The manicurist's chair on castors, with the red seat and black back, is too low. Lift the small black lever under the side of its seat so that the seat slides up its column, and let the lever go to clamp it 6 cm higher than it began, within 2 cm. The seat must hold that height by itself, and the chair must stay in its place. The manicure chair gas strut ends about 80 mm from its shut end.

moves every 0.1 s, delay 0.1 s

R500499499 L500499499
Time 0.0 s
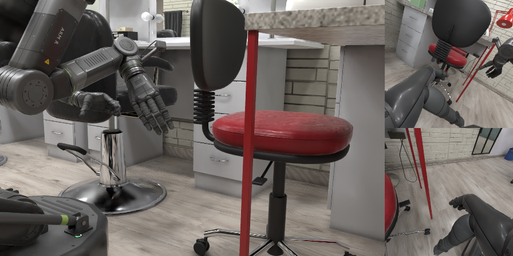C510 R482538486544589514520506402096t515488623i521606624m504606625r487607622l472604602e409515444 L421543560530540413405520476096t515512623i521394624m504394625r487393622l472396602e314499585

R502501499499499499500i500498501r500495500l500497502
R505504499497497498500t500512503i500494502m500496500r500494500l500496502e511501492
R511510499494495496500t500502501i500498501m500497500r500498500l500499501e517501487
R517514498491493494500t500504501i500494500m500495500r500496500l500497502 L500499500
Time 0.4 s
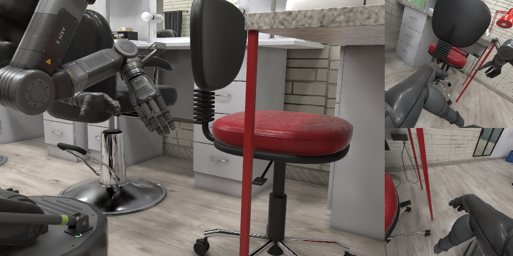C510 R484540485546588512524501403093t515494625i521602626m504604625r488602622l472601604e413516441 L420543560530539413405519476096t515512623i521394624m504394625r487393622l472396602e314499585

R521518497488491492500t500503500i500491500m500491500r500495500l500494503
R523520496487489491500t500505500i500491500m500489500l501492504
R524521497486488490500t500509500i500491500m500488500r500492500
R525522496486488490500t500510500i500496500m500495500r500495500l500495502
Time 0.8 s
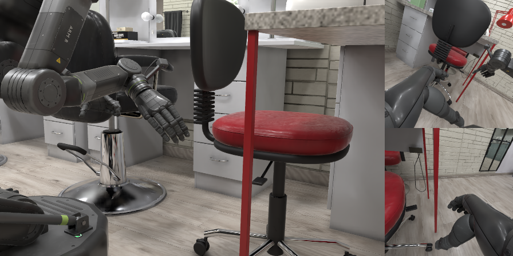C510 R493548484555583504536481408078t515499625i521591626m504592625r488596622l473594607e420516436 L420543560530539413405519476096t515512623i521394624m504394625r487393622l472396602e314499585

R525522497486488490500t500510500i500492500m500495500r500491500l500496502
R525522496486488491500t500509500i500496500m500494500r500495500l500495501
R525522496486488491500t500509500i500492500m500489500r500491500l500495501
R525522496486488491500t500504500i500498500m500498500r500493500l500494500
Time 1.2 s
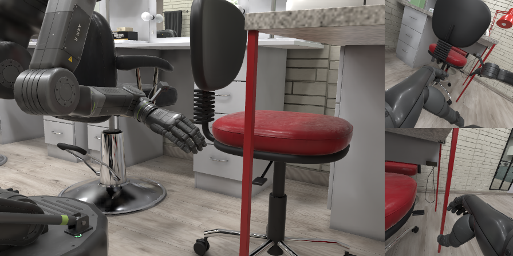C510 R503557482565576498546459421058t515511625i521584626m504584625r488587622l473588609e429516433 L420543560530539413405519476096t515512623i521394624m504394625r487393622l472396602e314499585

R525522496486489491500t501519497i500489499m500495499r500492500l500493500
R525522496486489491500t500501500i500497500m500497500r500497500l500496500e526502499
R525522496486488491500t500504500i500496500r500497500l500498500
R525522496486488491500t499494500i500502500
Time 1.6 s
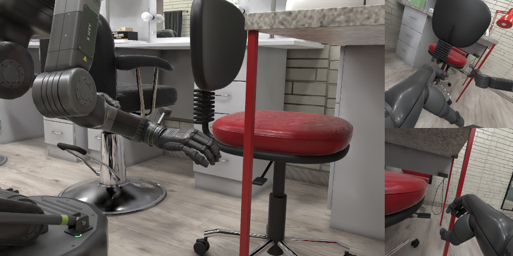C510 R513565481575566495550439438045t515518624i521577626m504579625r488580622l473581609e438516433 L420543560530539413405519476096t515512623i521394624m504394625r487393622l472396602e314499585

R524521496486489491500t500497500m500499500
R522519496487490492500i500501500
R518516497489491494500
R514513497492493495500
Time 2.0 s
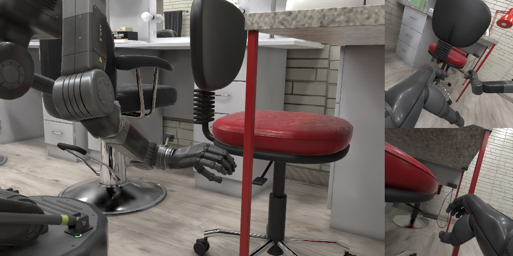C510 R523573480582557495550424458048t515516624i521578626m504578625r488579622l473581609e446517436 L421543560530540413405519476096t515512623i521394624m504394625r487393622l472396602e314499585

R509508498495496497500
hold
hold
hold
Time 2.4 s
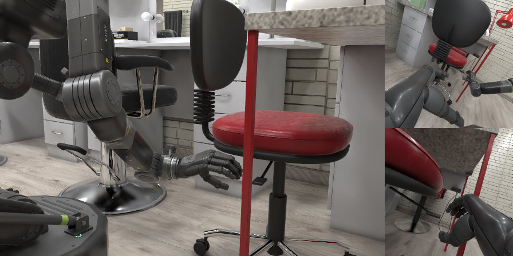C510 R525575479584554496549421463048t515516624i521578626m504578625r488579622l473581609e448518437 L421543560530540413405519476096t515512623i521394624m504394625r487393622l472396602e314499585

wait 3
R499498499
hold
hold
R500499500
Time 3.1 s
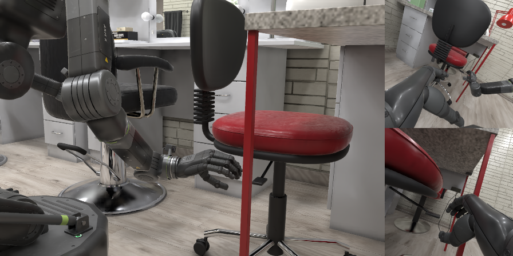C510 R525575479584555496549421463048t515516624i521578626m504578625r488579622l473581609e448518437 L421543560530539413405519476096t515512623i521394624m504394625r487393622l472396602e314499585

hold
R502500500
R510502498500499500500
R520505497t500503500i500496500m500497500r500497500l500497500
R529506495t500505500i500495500m500495500r500495500l500496500
R532506496t500505500i500495500m500495500r500495500l500496500
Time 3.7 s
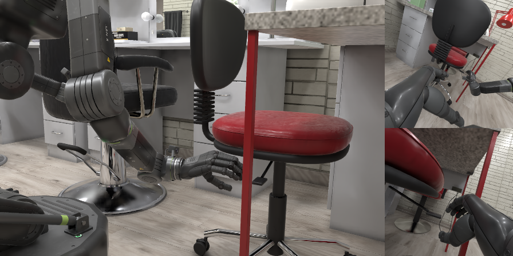C510 R530576478584554496550421464045t515517624i521576626m504577625r488577622l473579609e451518439 L421543560530539413405519476096t515512623i521394624m504394625r487393622l472396602e314499585

R530503496t500504500i500495500m500495500r500495500l500496500e519499509
R526501498t500501500i500499500m500499500l500496500e518498507
R521498499t500510498i500494499m500498499
R516497499t500502500i500499500m500499500
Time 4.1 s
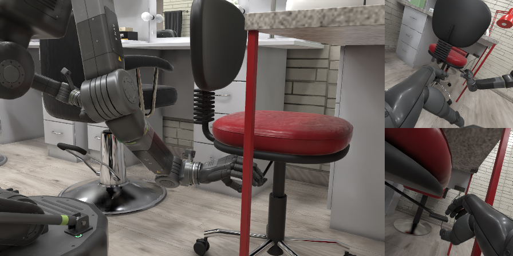C510 R541578477584554496550421464036t515521624i521572626m504572625r488572622l473574609e458518442 L421543560530540413405519476096t515512623i521394624m504394625r487393622l472396602e314499585

R510491499t500506499i500496499m500498500
R505487499t501511497i500493498m500495499
R500484498t500498500i500501500m500499500
R500482498
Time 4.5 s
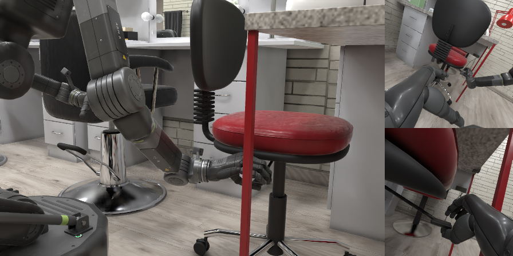C510 R545575477584555496550421464023t515529623i521565624m504568624r488571622l473573609e459517439 L421543560530540413405519476096t515512623i521394624m504394625r487393622l472396602e314499585

R499482498t500493502m500502501
R499483500t501498501
R499483500
R500482500t502504500
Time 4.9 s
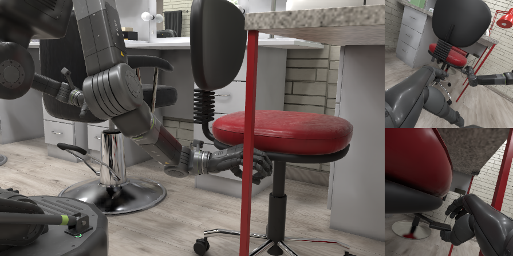C510 R545569476584555496550421464037t513518625i521570625m504570625r488571622l473573609e459515435 L421543560530540413405519476096t515512623i521394624m504394625r487393622l472396602e314499585

R500482500t503505500
R499482500t503507500
R499483500t503507499
R499483500t503508499
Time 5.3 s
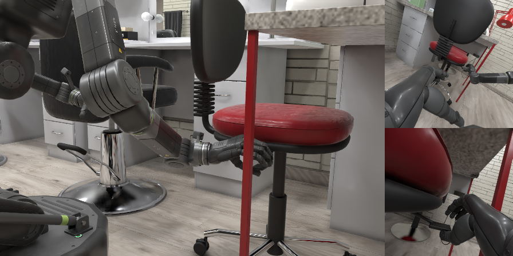C510 R545563476584555496550421464036t514519625i521570625m504570625r488571622l473573609e458513431 L421543560530540413405519476096t515512623i521394624m504394625r487393622l472396602e314499585

R500483499t502507499e504493491
R500485499t502507499
R500490500
R499495500
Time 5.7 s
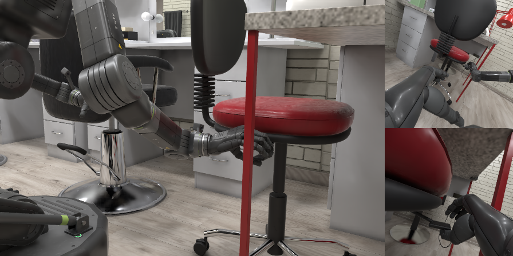C510 R545557476584555496550421464033t516522625i521570625m504570625r488571622l473573609e459511429 L421543560530540413405519476096t515512623i521394624m504394625r487393622l472396602e314499585

Rt501506499
hold
Rt501505499i500501500m500501500
R499502500t501498500i500507500m500507500r500506500l500506500
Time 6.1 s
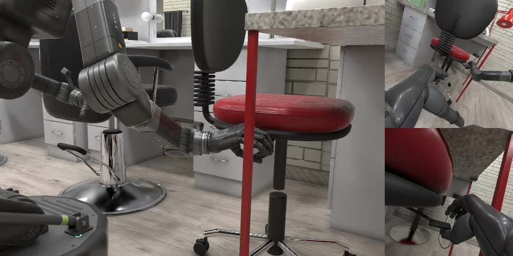C510 R545557476584554496550421464031t516524624i521570625m504570625r488571622l473573609e459511429 L421543560530540413405519476096t515512623i521394624m504394625r487393622l472396602e314499585

R499507500t501499500i500504500m500504500r500504500l500502500
R496510500t500496500i500505500m500505500r500505500l500505500
R492510501t500491500i500508500m500508500r500508500l500508500
R486507501t499484499i500513500m500513500r500513500l500513499
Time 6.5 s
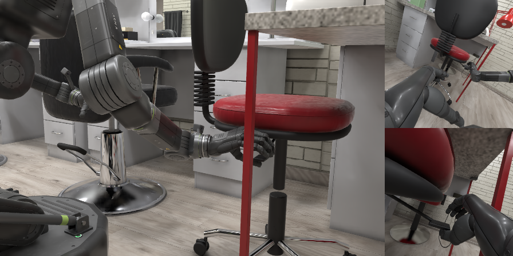C510 R544560476584554496549421464041t516519624i521576625m504576625r488576622l473578609e458512431 L421543560530540413405519476096t515512623i521394624m504394625r487393622l472396602e314499585

R480504502t499481500i500516500m500516500r500516500l500514498
R472501502t499481500i500516500m500517500r500516500l500513496
R466498503499499501500t500483499i500514500m500517500r500517500l500513495
R460496504497497503500t500488499i500510500m500514500r500511500
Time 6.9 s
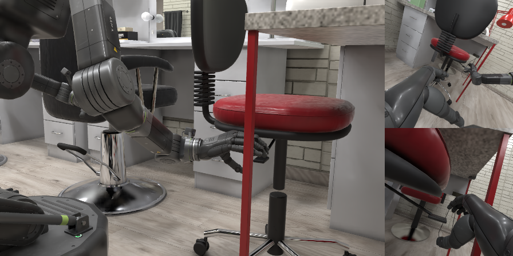C510 R536562477584555496550421464083t515497625i521596625m504596626r488596622l473595607e453513429 L421543560530540413405519476096t515512623i521394624m504394625r487393622l472396602e314499585

R456493505495496504500t500493499i500507499r500508499e483493484
R454492505495496505500i500504499l499505497e483492484
R455492504495496505500e483492486
R461493503496497505500r500501500e484494489
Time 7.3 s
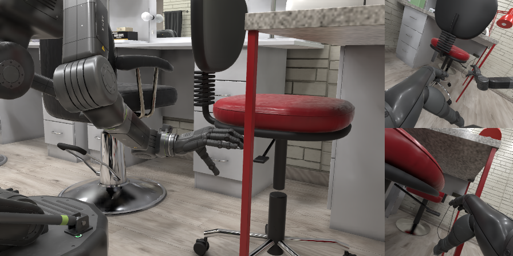C510 R519560479580559497556422471096t515488623i521605624m504607626r488606621l473601604e446510423 L421543560530539413405519476096t515512623i521394624m504394625r487393622l472396602e314499585

R468494503496497504500
R480496502
R491497501
R498499500
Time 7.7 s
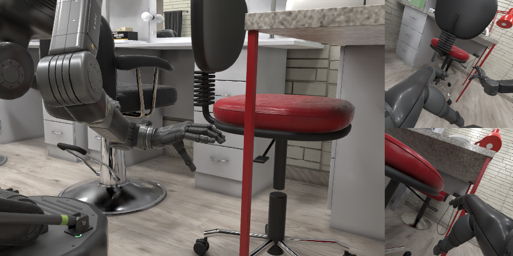C510 R508558481578563497560424476096t515488623i521605624m504607626r487607621l473601604e442508421 L420543560530539413405519476096t515512623i521394624m504394625r487393622l472396602e314499585

hold
hold
hold
hold
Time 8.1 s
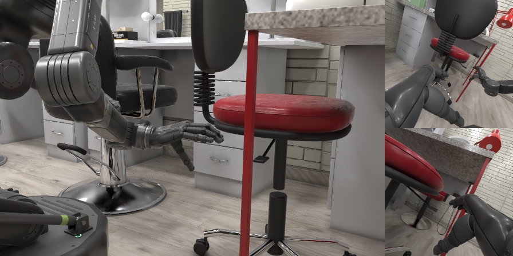C510 R507558481578563497560424476096t515488623i521605624m504607626r487607621l473601604e442508421 L421543560530540413405519476096t515512623i521394624m504394625r487393622l472396602e314499585

hold
hold
hold
hold
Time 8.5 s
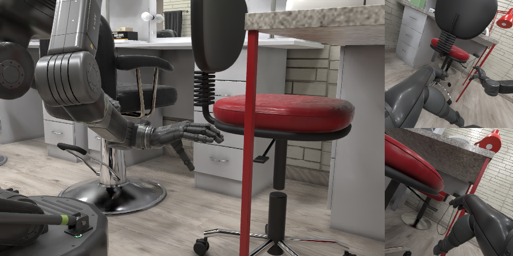C510 R508558481578563497560424476096t515488623i521605624m504607626r487607621l473601604e442508421 L421543560530540413405519476096t515512623i521394624m504394625r487393622l472396602e314499585

done
